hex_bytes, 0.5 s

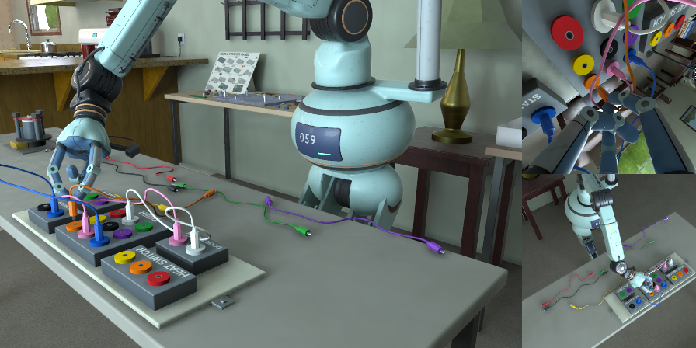R -333 267 775, -1 73 -69, -6 -69 -73, 15, tips 0 29 103, 8 3 145, -9 4 145. Base. Camera 1068, 0 28 96, 100 1 0

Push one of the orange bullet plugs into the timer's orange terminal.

7F477B8767D18007E5FEA800800800800800800800800800800800800
